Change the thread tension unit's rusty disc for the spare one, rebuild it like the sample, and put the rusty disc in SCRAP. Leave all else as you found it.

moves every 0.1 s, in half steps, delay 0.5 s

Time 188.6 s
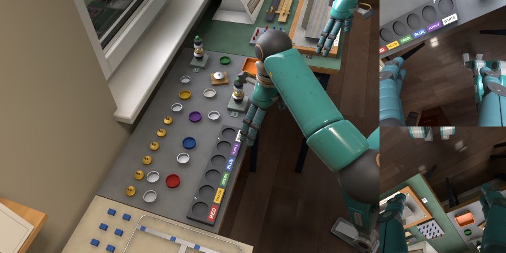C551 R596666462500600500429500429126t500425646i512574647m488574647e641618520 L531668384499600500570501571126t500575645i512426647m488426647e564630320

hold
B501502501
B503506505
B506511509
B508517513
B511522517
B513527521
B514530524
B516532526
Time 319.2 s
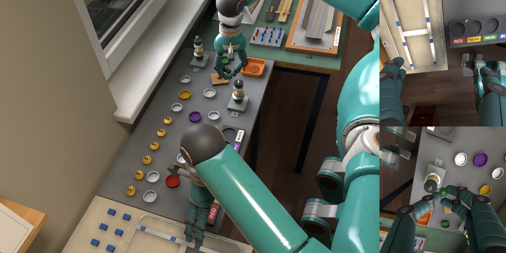C551 R516673442499600500400499499002t500489645i512513648m488503644e569622494 L495668325499600500549501587126t500575645i512426647m488426647e543630271

R500502500
R502504500
R502506502t500505498i500490496
hold
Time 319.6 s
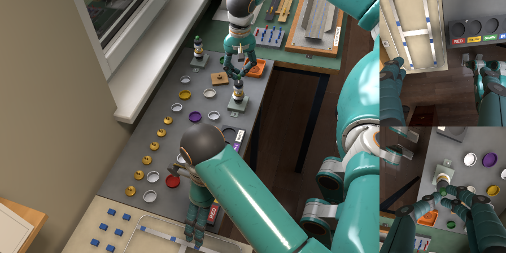C551 R520675442500600500400500499002t500489645i512513648m488503644e571623496 L495668324499600500549501587126t500575645i512426647m488426647e543630271

R500504502
R500504502
R502504502
hold
R500502500
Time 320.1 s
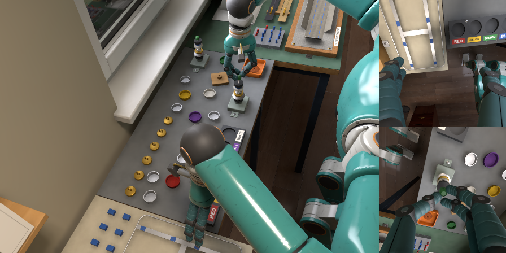C551 R520675442500600500400500499002t500489645i512513647m488503644e571623496 L495668324499600500549501587126t500575645i512426647m488426647e543630271

R500504500
R500504502
R500502502e502496500
R500504502e502496500
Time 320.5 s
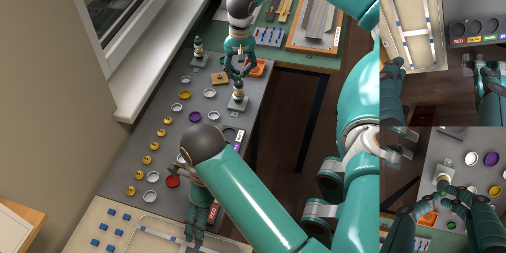C551 R521676442500600500400500499002t500489645i512513647m488503644e571624497 L495668324499600500549501587126t500575645i512426647m488426647e543630271

R500500500e500500500
Re498504500
hold
hold
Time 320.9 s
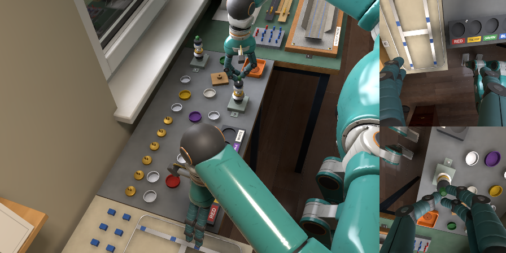C551 R521677443500600500400500499002t500489645i512513647m488503644e571624497 L495668324499600500549501587126t500575645i512426647m488426647e543630271

hold
hold
hold
R500502502
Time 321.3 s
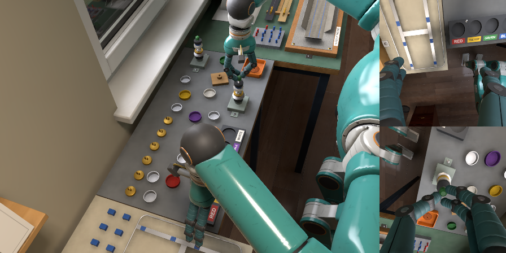C551 R521677443500600500400500499002t500489645i512512647m488503644e571624497 L495668324499600500549501587126t500575645i512426647m488426647e543630271

R500504502
hold
R500500500
hold
hold
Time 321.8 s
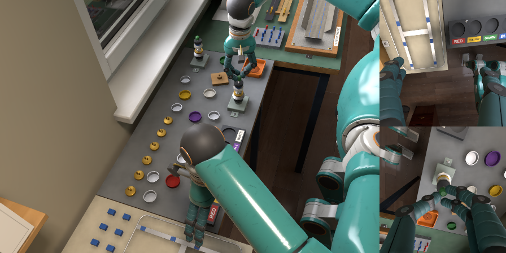C551 R521677443500600500400500499002t500489645i512512647m488503644e571624497 L495668324499600500549501587126t500575645i512426647m488426647e543630271

hold
hold
hold
R500496500
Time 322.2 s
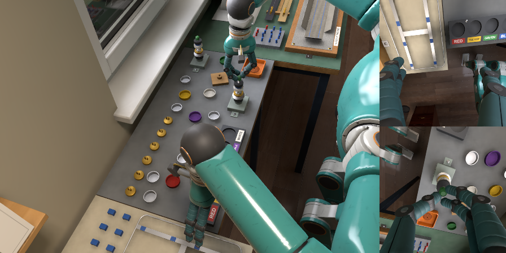C551 R521677443500600500400500499002t500489645i512512647m488503644e571624497 L495668324499600500549501587126t500575645i512426647m488426647e543630271

R500492498
R501490496
R499490494
hold
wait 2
